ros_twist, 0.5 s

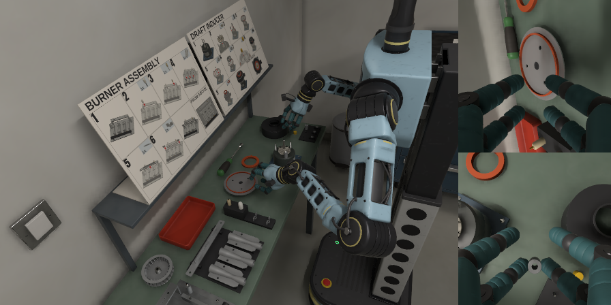R 410 -154 110, 44 22 -87, 45 -89 0, 28, tips 19 -22 131, 19 22 131, -19 13 131, -19 -13 131. L 410 188 93, 79 -23 -58, -55 15 -82, 20, tips 19 18 131, 19 -18 131, -19 -18 131, -19 18 131. Base. Camera 49 920 876, 42 -66 -62, -89 -44 -13

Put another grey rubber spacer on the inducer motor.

right_twist: {linear: {x: 0.027, y: 0.158, z: 0.040}, angular: {x: -0.01, y: 0.00, z: -0.27}}
right_gripper: {position: 0.028}
right_thumb: {thumb_x: 0.000, thumb_y: 0.000, thumb_z: 0.000}
right_index: {index_x: 0.000, index_y: 0.000, index_z: 0.000}
right_middle: {middle_x: 0.000, middle_y: 0.000, middle_z: 0.000}
right_ring: {ring_x: 0.000, ring_y: 0.000, ring_z: 0.000}
left_twist: {linear: {x: 0.000, y: 0.001, z: 0.000}, angular: {x: 0.00, y: 0.00, z: 0.00}}
left_gripper: {position: 0.020}
left_thumb: {thumb_x: 0.000, thumb_y: 0.000, thumb_z: 0.000}
left_index: {index_x: 0.000, index_y: 0.000, index_z: 0.000}
left_middle: {middle_x: 0.000, middle_y: 0.000, middle_z: 0.000}
left_ring: {ring_x: 0.000, ring_y: 0.000, ring_z: 0.000}
cmd_vel: {linear: {x: 0.000, y: 0.000}, angular: {z: 0.000}}
